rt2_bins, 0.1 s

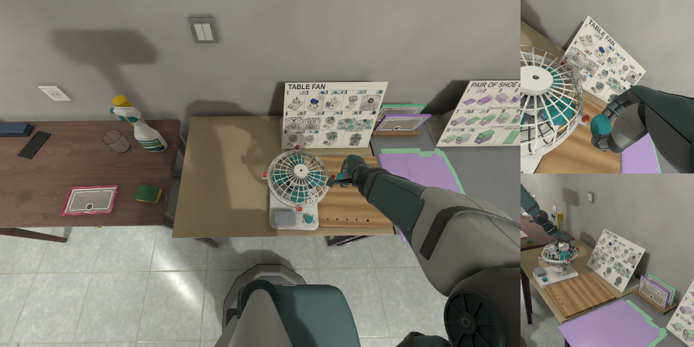R 222 521 240, 2 -1 -100, 29 96 0, 38, tips 15 20 124, 21 72 125, 4 72 125. Base. Head 90 65. Camera -60 234 884, 0 42 -91, 100 0 0

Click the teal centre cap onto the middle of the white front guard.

0 109 134 133 129 127 137 194 128 128 128 128 128 128 128 128 128 128 128 128 128 128
